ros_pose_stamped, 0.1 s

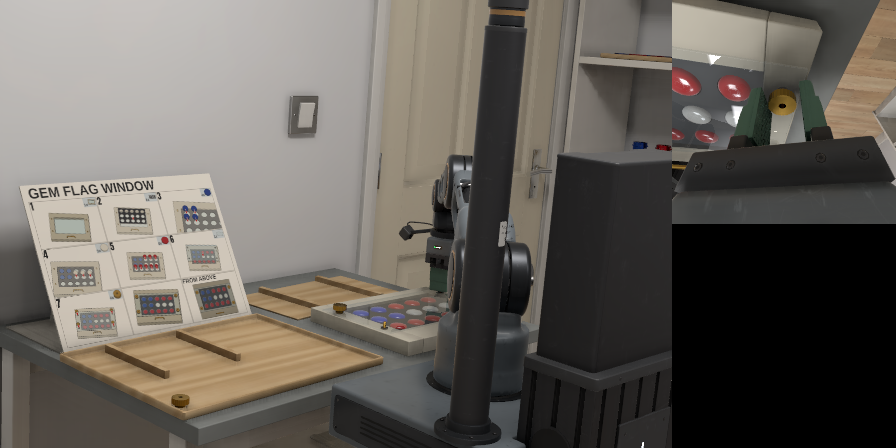R 517 -430 52, 0 0 -100, 37 -93 0, 32. Base. Camera -876 1196 561, 72 -67 -18, -67 -74 7
pose: {position: {x: 0.5174, y: -0.4300, z: 0.0521}, orientation: {x: -0.983, y: -0.186, z: -0.002, w: 0.002}}
gripper: {position: 0.0316}
base: {forward: 0.0000, left: 0.0000, turn_left: 0.000}

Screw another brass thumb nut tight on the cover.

pose: {position: {x: 0.5176, y: -0.4300, z: 0.0519}, orientation: {x: -0.914, y: -0.405, z: -0.001, w: 0.000}}
base: {forward: -0.0001, left: 0.0000, turn_left: 0.000}
